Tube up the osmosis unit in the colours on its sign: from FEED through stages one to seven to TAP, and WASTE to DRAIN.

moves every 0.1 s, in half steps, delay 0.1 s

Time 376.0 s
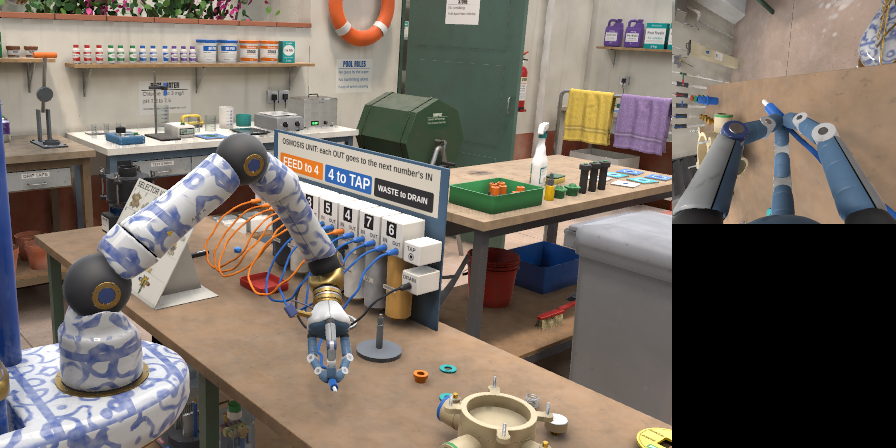C515 R502657573507564424494577564003t500491646i507503648m489503648e457557583

R500492500t500505497i485493492m517493492
Rt500503498i488495494m514495494
Ri487495493
Rt500504498i486494492m515495492
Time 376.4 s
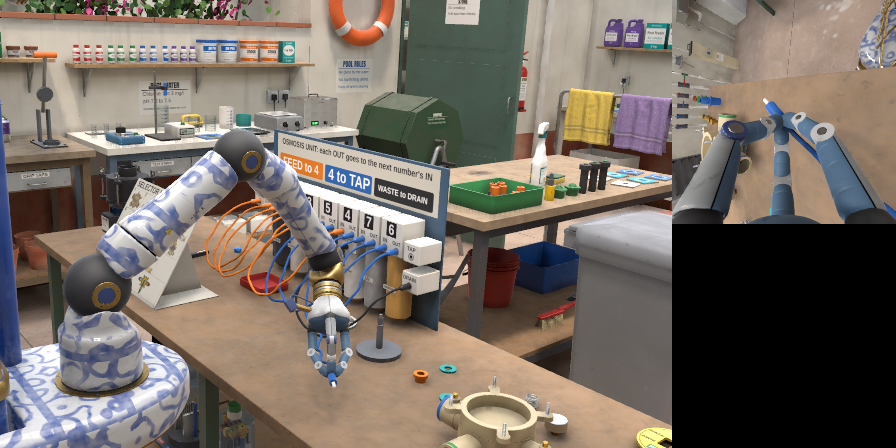C515 R502656573507564423494577564001t500491645i507501648m491501648e457556583

Rt500505497i484494491m516495491
Rt500506497i483494491m517494491
Ri483493490
hold
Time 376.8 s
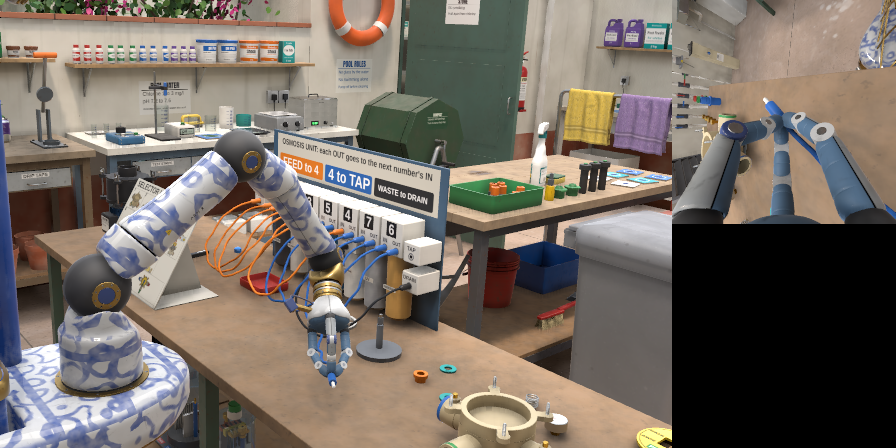C515 R502656573507564423494577564001t500491645i507501648m491501648e457556583

hold
Ri483494490
hold
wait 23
R503488508500494500500
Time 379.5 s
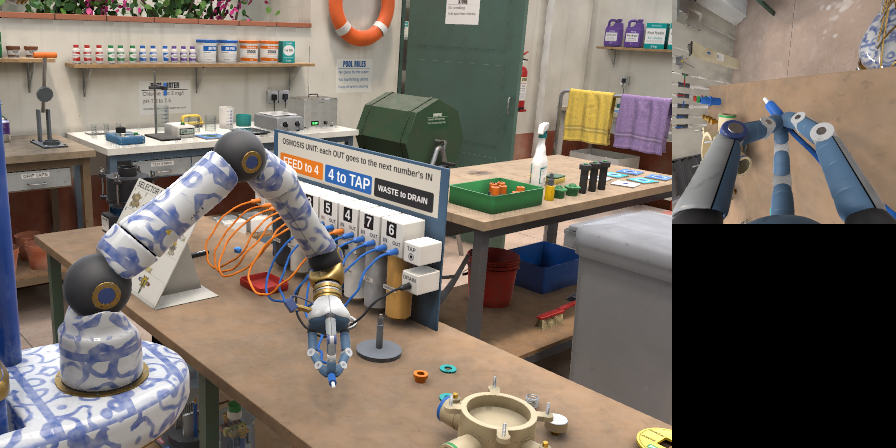C515 R502656573507564423494577564001t500491645i507501648m492501648e457556583

R507474519502488500500
R510460533502482500500
R513452545502474500500
R518446559502464500500
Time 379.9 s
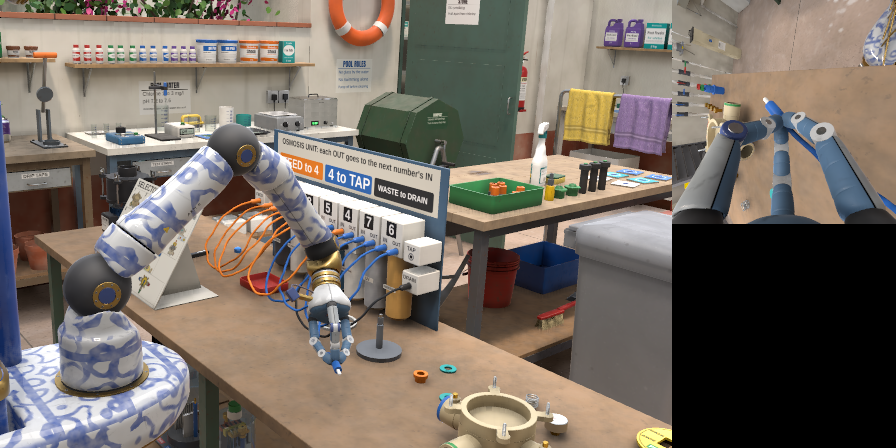C515 R504649579517565426486576563001t500491645i507501648m491501648e453552583

R519442570502456500500
R518440578502452500500
R518444580502448500500
R520450580500446500500
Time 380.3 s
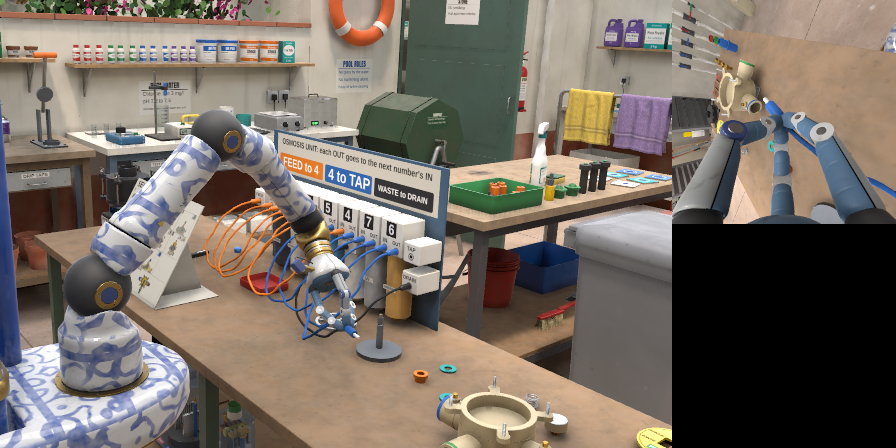C515 R509637595540566437465575556001t500491645i507501648m492501648e445546583

R520454580500444500500
R518460580502444500500
R518466576502442500500
R519472574500442500500
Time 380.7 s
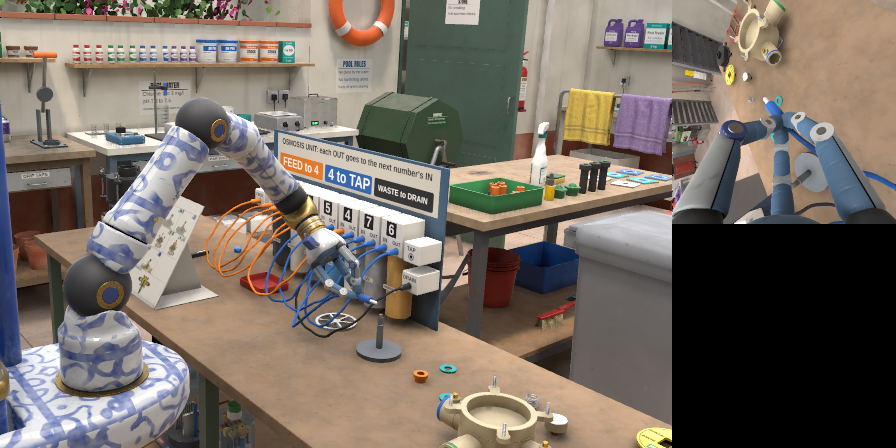C515 R514628613562567458445575537000t500491645i507501648m492501648e439541581

R519476574500442500500
R519480574500442500500
R521486572500442500500
R523490570502442498500
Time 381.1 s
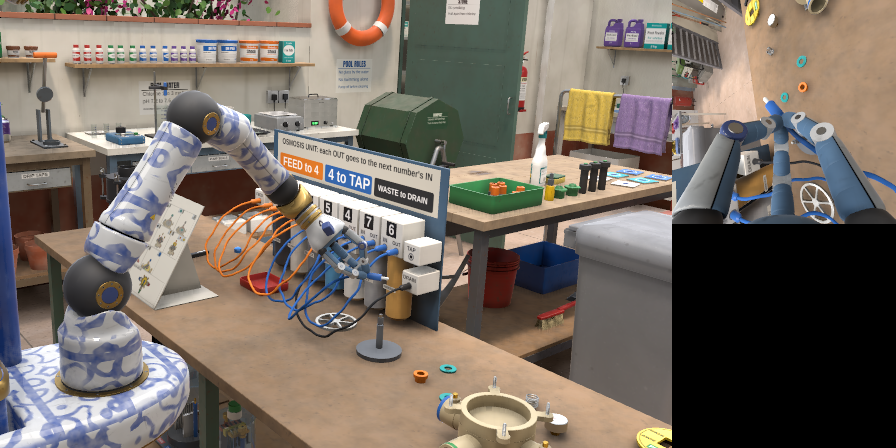C515 R518624630573567487434575511000t500491645i507501648m492501648e437538578

R523494570502442498500e511496481
R525498570502442498500
R529504570502442498500
R531508568502444498500
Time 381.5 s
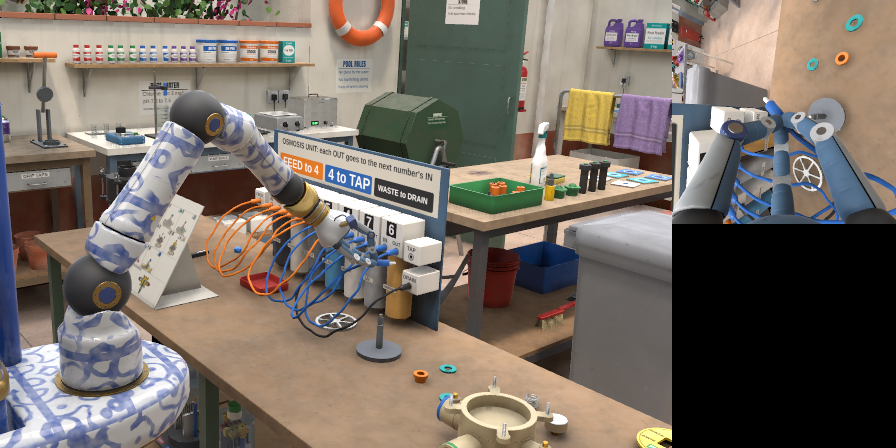C515 R523623646573566518437575484000t500491645i507501648m492501648e440539576

R533512567502448498500
R536516559502456498500
R534518551502464498500
R531518538502476498500
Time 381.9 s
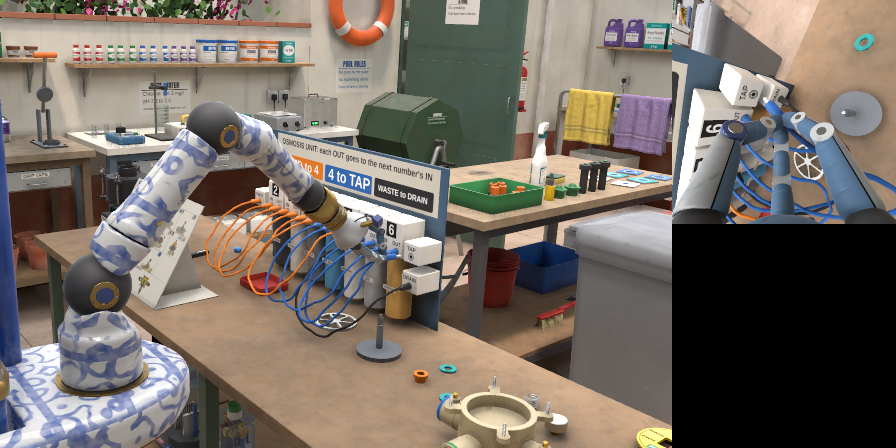C515 R530626660564565541446576464000t500491645i507501648m492501648e449544576

R526518526502488500500
R515512513502494500500
hold
R502500498502500500500
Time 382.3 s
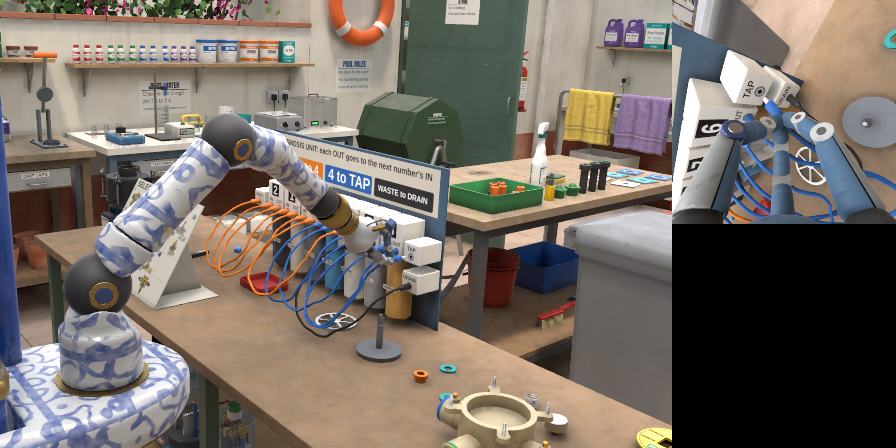C515 R533629663562564546449577462000t500491645i507501648m492501648e452548577

hold
hold
hold
R508502505
R513504511500498502500
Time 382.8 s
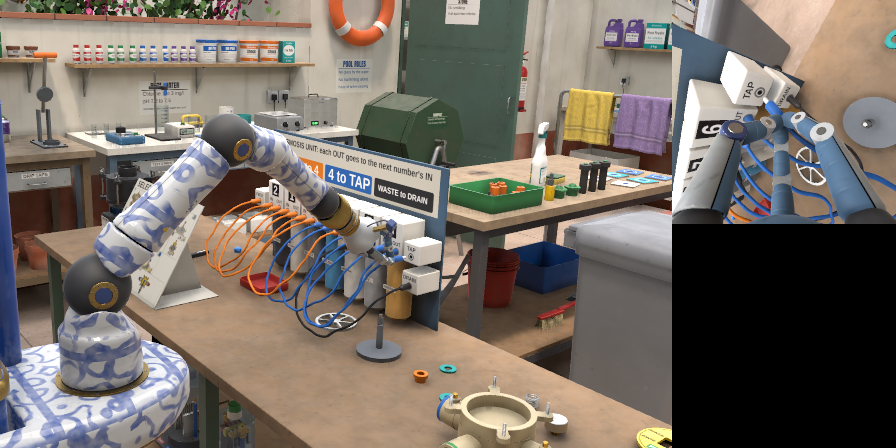C515 R533629663562564546449577462000t500491645i507501648m492501648e453549577

R515502511
R514500507
R509498509
R509500509
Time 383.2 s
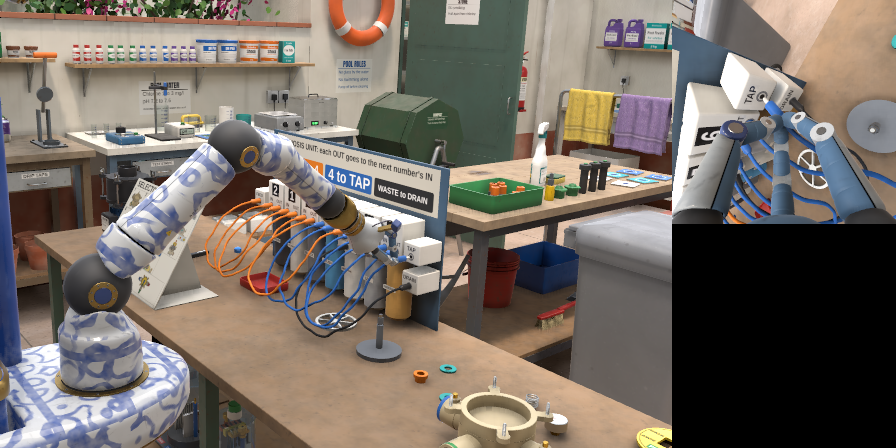C515 R536629665561565546448576462000t500491645i507501648m492501648e456552577

R510500507
R512496507
R512496507i484494491
R511500509t500503499i487495493m513496493
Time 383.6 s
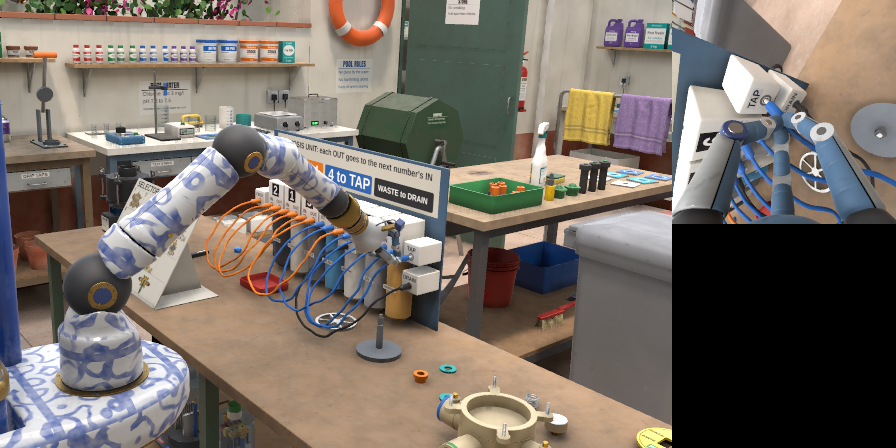C515 R538629667561565546448576462000t500492645i507501648m492501648e458554578

R513500511t500502499i487495493
R515500511
hold
R506500504500500498500
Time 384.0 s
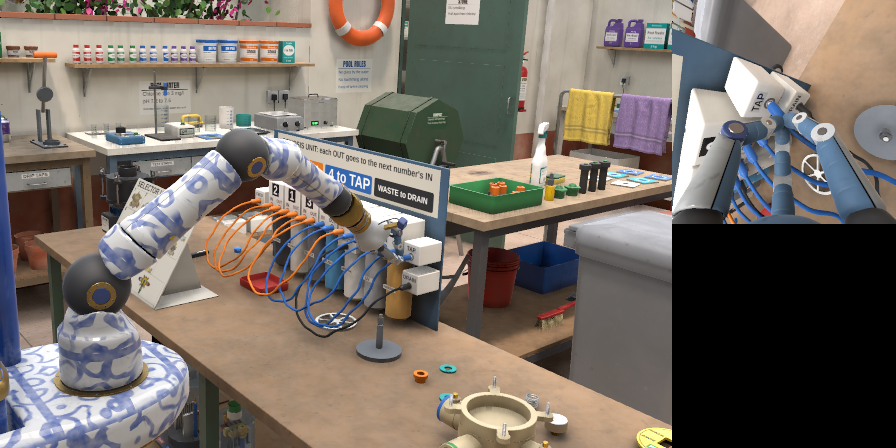C515 R540629668561565546448576461001t500492645i507503649m492503649e459555578

R500502502m513495493
R496502498
R496500496
hold
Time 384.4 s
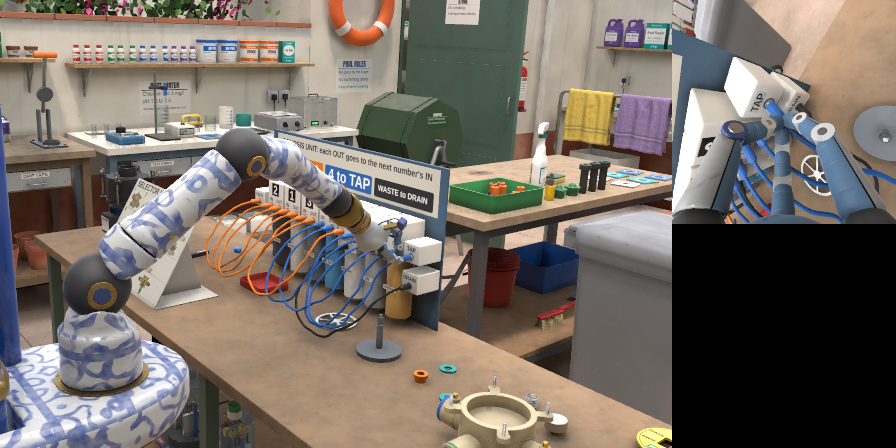C515 R539629668561564546448577461000t500492645i507502649m491502648e458554578

Rt500503499i486495493m514495493
Rt500504498i485494492m515495492
Rt500505498i484493491m516494491
Rt500506497i483493490m517494490
hold
R498498500
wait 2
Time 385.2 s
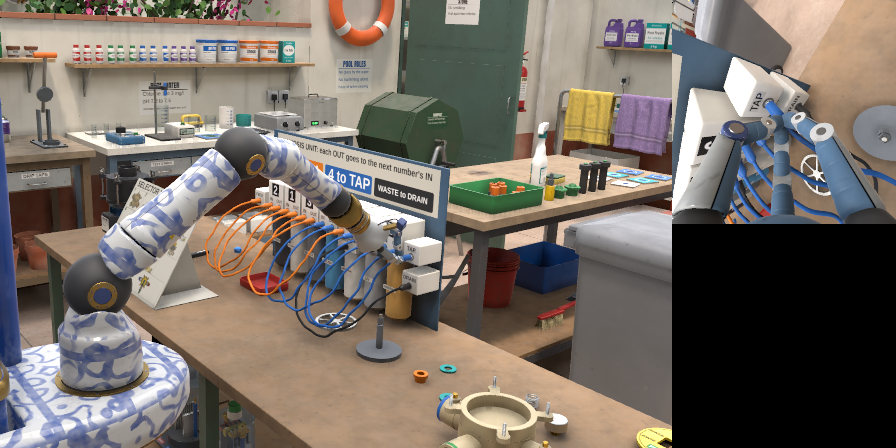C515 R539629668561564546448577462000t500492645i507501649m491501648e458554578

hold
R500498500507500492500t500504498i486495491m515495492
R502500500511500485500t500498500i495500495m506501495e474488520
R500504500513500481500t500491502i506506498m495506498
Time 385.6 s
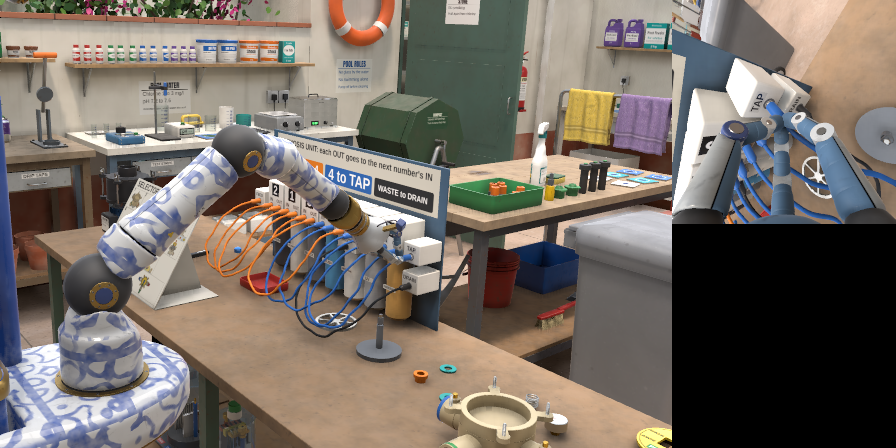C515 R539629668564559549453581464001t500491645i508502648m491502648e455552581

R502506500515498481500t500489502i509508499m492508499
R504504502518498479500i509508499m492508499
R504506504518498477500i506505500
R502508504516498479500i502502500m498502500
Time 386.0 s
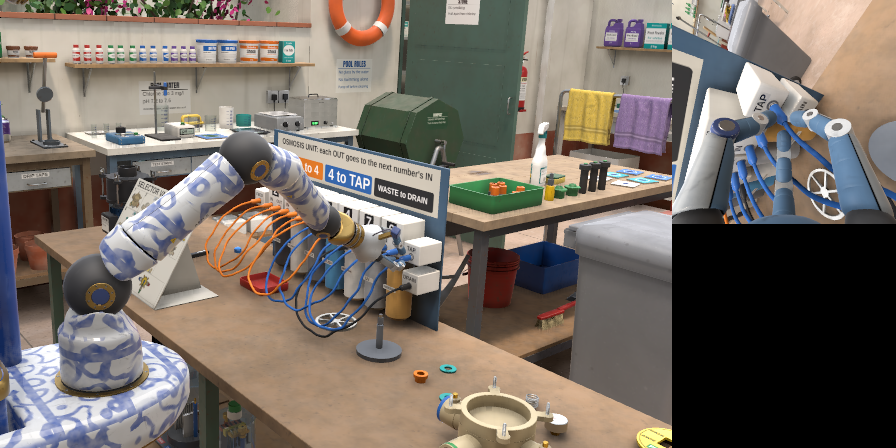C515 R540630668572543555465590474023t500481647i517510646m483510646e463557574

R498508500513498483500
R496506500509498491500i500499500m500499500
hold
hold
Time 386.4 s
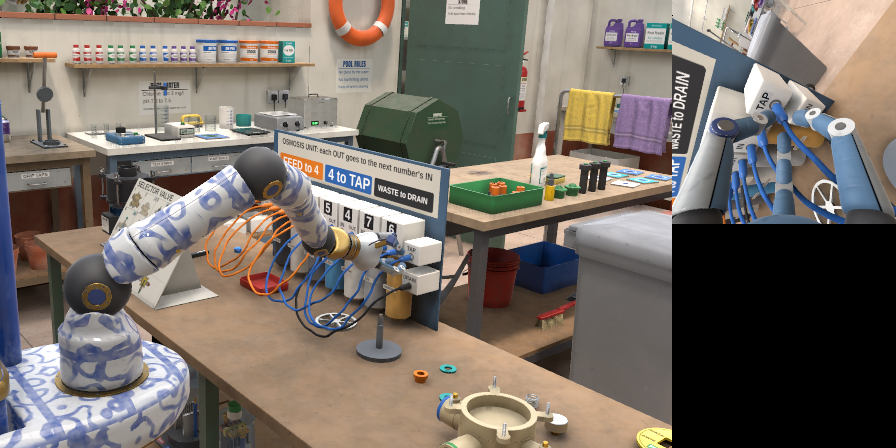C515 R540631668574534558473594479023t500481647i517510646m483510646e468562571

hold
R502500500t500505500i497498500m503499500
R506502502498500498500t500506500i496498500m504498500
Rt500506500i496498500
R502500502500500500500t500501500i496498500m504498500
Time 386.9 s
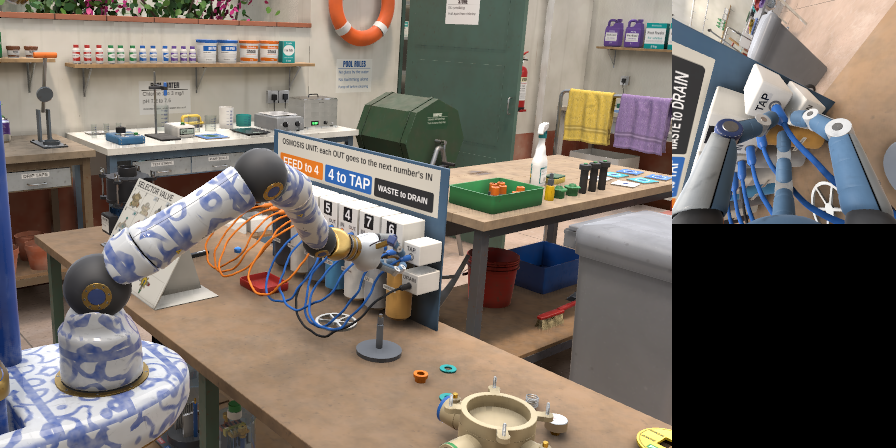C515 R540631669574534558474594479015t500485647i514508647m486508646e468562571

Ri496498500m504498500
R504500502i496498500m504498500
R504498502i495498500m504498500
R502496502i500500499m504498500
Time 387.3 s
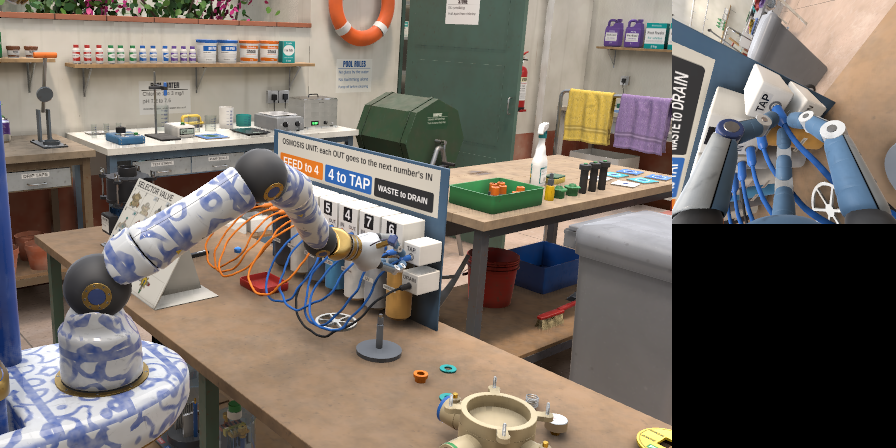C515 R541631669574534558473594479010t500485647i510507647m490506647e468562571

R502494502t500502499i498499499m501499499
R506492504t500510495i489493493m510494493
R510494505t500517491i479487486m519489486
R512496507t500521488i473484480m525485481
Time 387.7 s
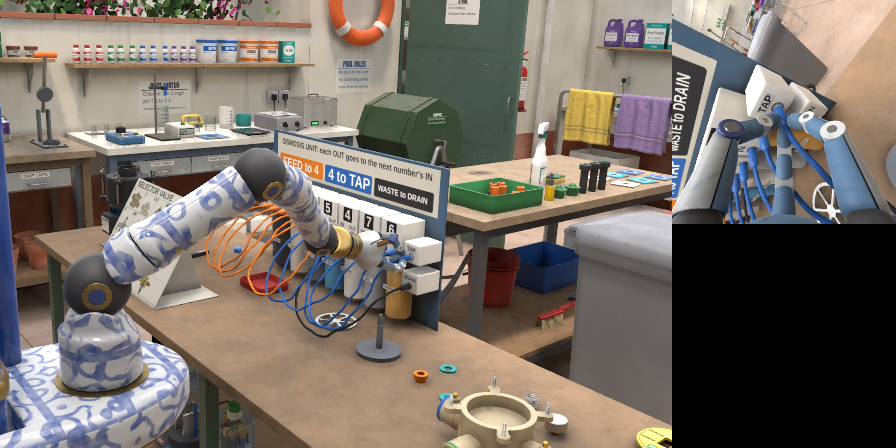C515 R541630669574534558473594479007t500488646i510507646m491506646e468562572

R515498511
R519500513
R521500516t500518489
R525500518
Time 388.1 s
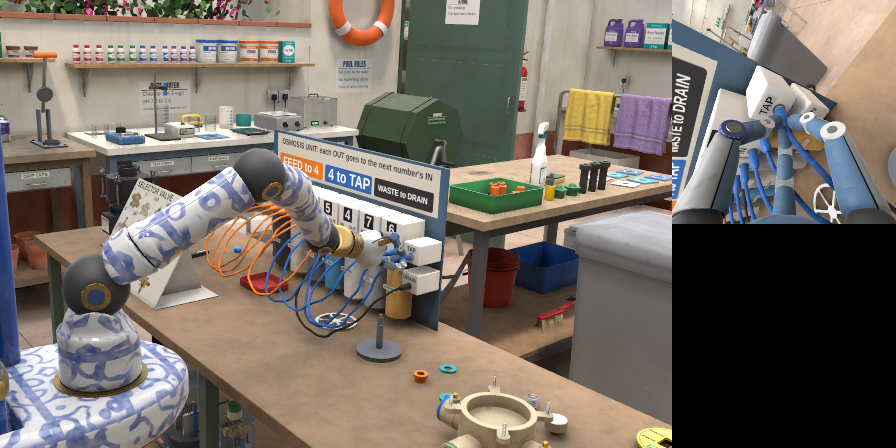C515 R542630670574535558473594479006t500490645i509508646m492507645e468563572

R527500520
R525500518
R525500518
R525500516
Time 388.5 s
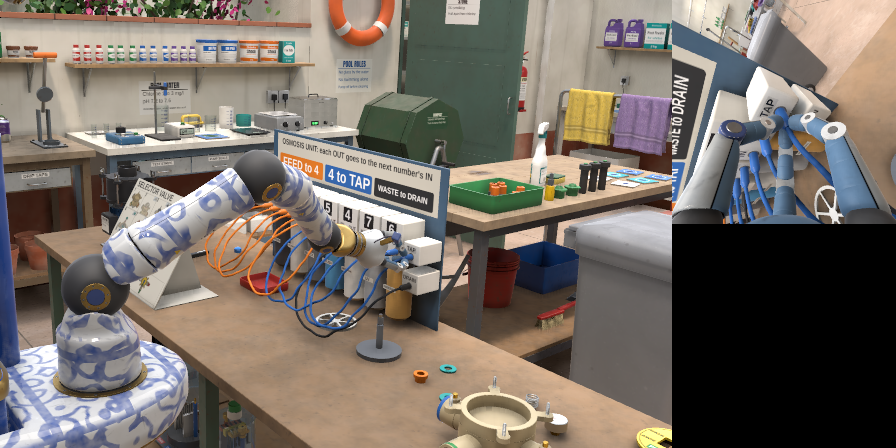C515 R543630671574535558472594478007t500491644i509509646m492508645e468564573

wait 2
R512500507
R502500500i475482481m523483482
R496500496t500511494i481486487m517487488
R492498495t500501499i495494496m504495497
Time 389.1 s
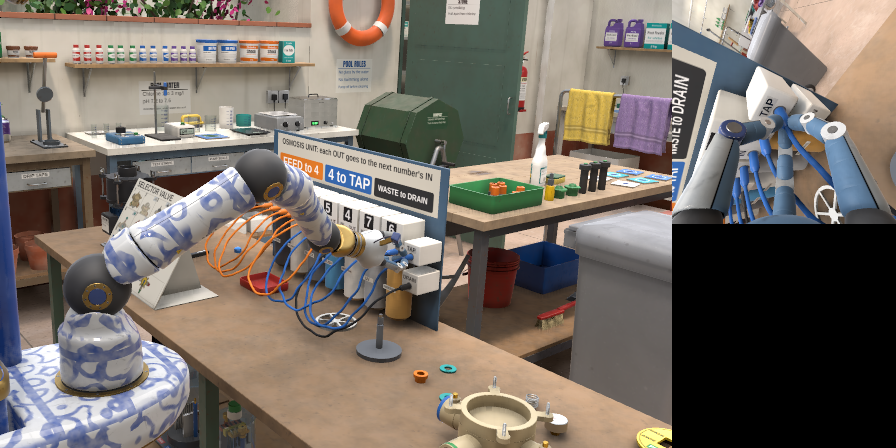C515 R542630670574535558473594479006t500490645i509508646m491506645e468563572

R490492493t500494501i504500500m495501501
R489482491t500494501i506501500m494503501
R483468487i506501501m494503501
R477458484496500504500t500496501i504502501m496503501
